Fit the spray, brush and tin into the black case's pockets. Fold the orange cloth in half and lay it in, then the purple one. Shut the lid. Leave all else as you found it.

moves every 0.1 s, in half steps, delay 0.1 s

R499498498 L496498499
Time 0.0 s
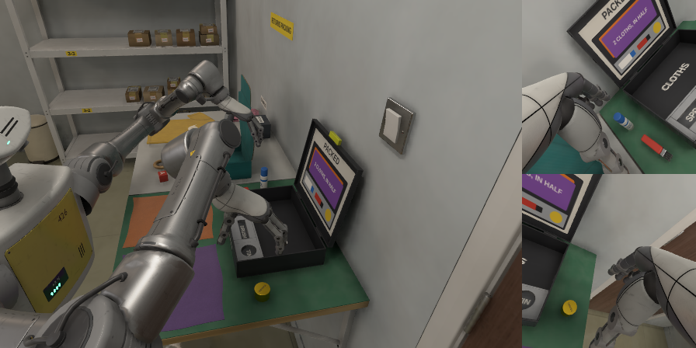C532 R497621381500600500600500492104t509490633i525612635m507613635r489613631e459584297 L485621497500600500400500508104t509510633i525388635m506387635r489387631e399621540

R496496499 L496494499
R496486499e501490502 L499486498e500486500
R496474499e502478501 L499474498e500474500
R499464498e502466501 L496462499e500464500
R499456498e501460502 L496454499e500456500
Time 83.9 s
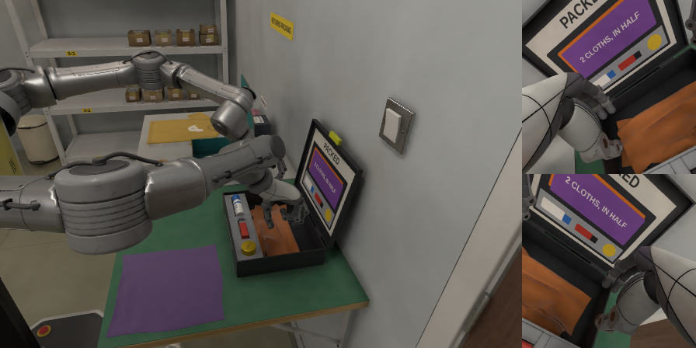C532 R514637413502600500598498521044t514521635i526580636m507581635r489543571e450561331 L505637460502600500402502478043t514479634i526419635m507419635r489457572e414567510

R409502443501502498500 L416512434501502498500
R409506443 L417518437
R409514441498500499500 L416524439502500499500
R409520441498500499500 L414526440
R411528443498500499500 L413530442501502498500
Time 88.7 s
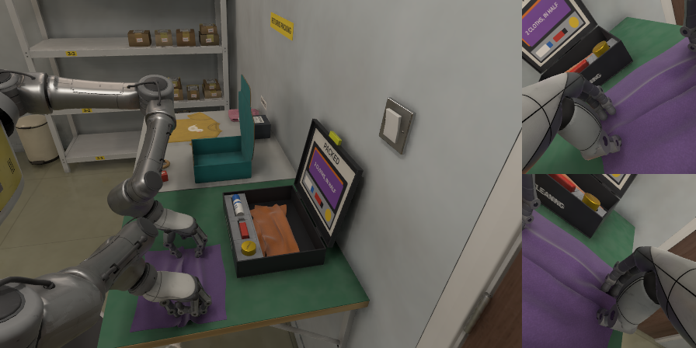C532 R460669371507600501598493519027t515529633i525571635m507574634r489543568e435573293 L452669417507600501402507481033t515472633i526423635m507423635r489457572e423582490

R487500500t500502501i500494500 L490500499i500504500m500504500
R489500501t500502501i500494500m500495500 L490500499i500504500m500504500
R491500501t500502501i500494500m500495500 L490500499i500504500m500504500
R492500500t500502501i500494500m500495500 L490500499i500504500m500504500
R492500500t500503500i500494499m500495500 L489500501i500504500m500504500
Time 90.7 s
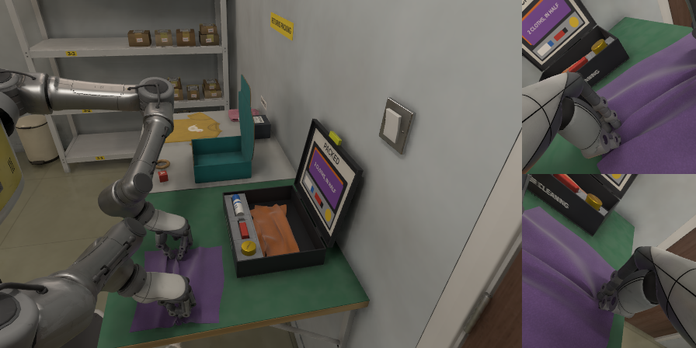C532 R455669371508600502598492519000t518545635i526555636m507555636r489543569e434574291 L446669416508600501402508481000t516466633i524451634m506449634r489457570e423584489

Rt503523490r500500497 Lt501483494r500500497
R498502499t503523490m503492495r500500497 L499498502t501482494i498509496m500507497r500500497
R498500499t503523490r500501497 L498496501t501482494r500500497
Rt503523490r500501497 L498496501t502482494i496507497m500507497r500499497
Rt502522491m501491495 Lt502481494i496507497r500499497
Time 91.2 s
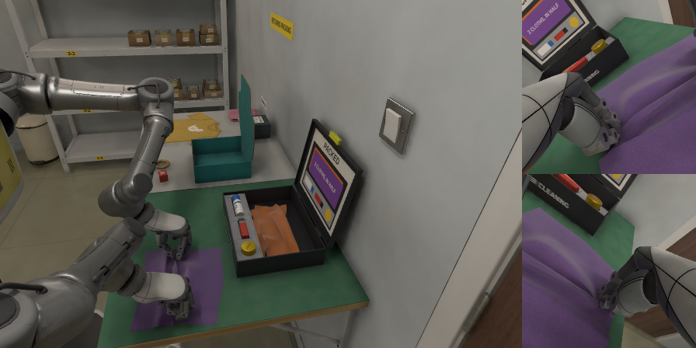C532 R455669371508600502598492519000t518547634i526553635m504552635r489544564e434573291 L447669415508600501402508481000t516463633i526452634m507452633r489457565e423584489

Rt502520492r500501498 Lt502481494r500499497
Rt502520492 Lt502481494i498508496
Rt502520491r500501499 Lt502481493r500499498
Rt502520491r500502499 Lt502481493
Rt502520492 Lt502481493r500498499
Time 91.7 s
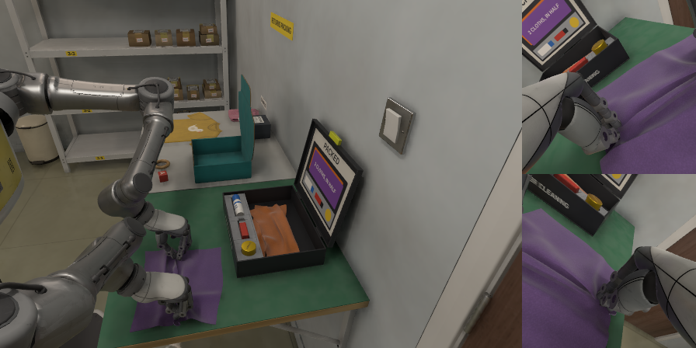C532 R455669371508600502598492519000t518550634i527555636m506546631r489545561e434573291 L446669415508600501402508481000t516463633i526451634m508451634r489455561e423584489

Rt502519492 Lt502481494
Rt502519492 Lt502481494
R498498499t502519491 Lt502481493
R498482499t502519491 L498480501t502481493
R498458499t502519491e497464497 L498456501t502481493
R498446501t502519492 L498446501t502481493
R497450503t502519492 L498450501t502481493
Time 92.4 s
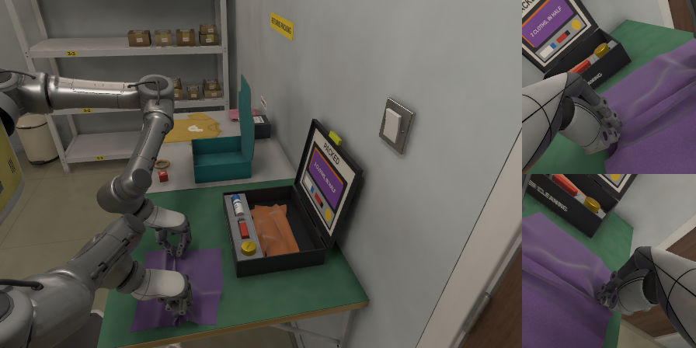C532 R455665370508600502598492519000t519550634i527555636m506545631r489547560e433570291 L447665415508600501402508481000t516463633i526451634m508451634r489453560e423581489

R498468501t502519492 L498468501t502481493
Rt502519492 Lt502481493
Rt499496501i498499500m501509504r500498504 Lt502481493
Rr500497506 Lt502481493
Rr500497507 Lt502481493
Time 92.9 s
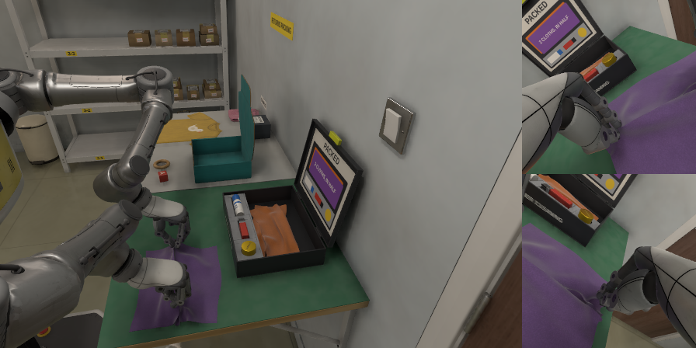C532 R455658370508600501598492519000t518549634i527556636m506547632r489546561e432565290 L447658416508600501402508481000t516463633i526451634m508451634r489453560e423576490

Rr500499506 Lt502481493
Rr500500504 Lt502481493
Rr500500503 Lt502481493
Lt502481493
Lt502481493
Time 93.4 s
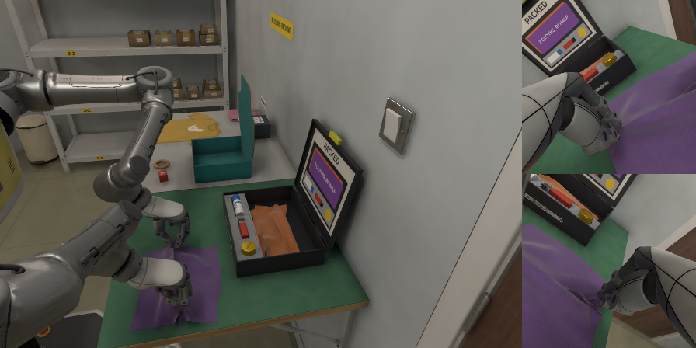C532 R455658370508600501598492519000t518548634i526557636m506549633r489544571e432565290 L447658416508600501402508481000t516463633i526451634m508451634r489453560e423576490

Lt502481493
Lt502481493
Lt502481493
Lt502481493
Lt502481493
Lt502481493
Lt502481493
Lt502481493
Lt502481493
Lt502481493
Lt502481493
Lt502481493
Lt502481493
Lt502481493
Lt502481493
Lt502481493
Lt502481493
Lt502481493
Lt502481493
Lt502481493
Lt502481493
Lt502481493
Lt502481493
Lt502481493
Lt502481493
Lt502481493
Lt502481493
Lt502481493
Lt502481493
Lt502481493
Lt502481493
Lt502481493
Lt502481493
Lt502481493
Lt502481493
Lt502481493
Lt502481493
Lt502481493
Lt502481493
Lt502481493
Lt502481493
Lt502481493
Lt502481493
Lt502481493
Lt502481493
Lt502481493
Lt502481493
Lt502481493
Lt502481493
Lt502481493
Lt502481493
Lt502481493
Lt502481493
Lt502481493
Lt502481493
Lt502481493
Lt502481493
Lt502481493
Lt502481493
Lt502481493
Lt502481493
Lt502481493
Lt502481493
Lt502481493
Lt502481493
Lt502481493
Lt502481493
Lt502481493
Lt502481493
Lt502481493
Lt502481493
Lt502481493
Lt502481493
Lt502481493
Lt502481493
Lt502481493
Lt502481493
Lt502481493
Lt502481493
Lt502481493
Lt502481493
Lt502481493
Lt502481493
Lt502481493
Lt502481493
Lt502481493
Lt502481493
Lt502481493
Lt502481493
Lt502481493
Lt502481493
Lt502481493
Lt502481493
Lt502481493
Lt502481493
Lt502481493
Lt502481493
Lt502481493
Lt502481493
Lt502481493
Lt502481493
Lt502481493
Lt502481493
Lt502481493
Lt502481493
Lt502481493
Lt502481493
Lt502481493
Ri500501500m501506503 Lt502481493
R497502503t499494501i500505501m501510503 Lt502481493
R497506503t498486501i500509500m501517503 Lt502481493
R497508503500502500500t497482500i501512499m501521503 Lt502481493
R497508503t498485499i500513498m500516501 Lt502481493
R497508503t499492499 Lt502481493
